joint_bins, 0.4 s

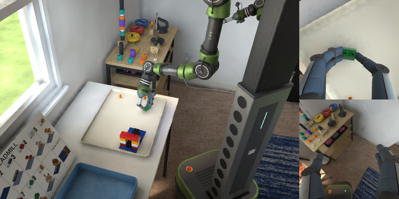R joints 25 -10 127 55 -92 62, 512 -273 362, 72 1 -69, 1 -100 0, 126, tips 0 -75 146, 12 74 147, -12 74 147. L joints 30 -7 80 -41 -77 -93, 295 428 38, -14 -7 -99, -34 94 -2, 25, tips 0 21 144, 12 -21 147, -12 -22 146. Torso joints 829. Base. Camera -880 1024 1166, 69 -36 -63, -44 -90 4

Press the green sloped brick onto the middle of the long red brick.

128 128 128 128 128 128 255 128 128 128 128 128 128 128 128 128 140 125 139 123 91 190 21 128 128 128 128 128 128 128 128 128 128 128 128 128
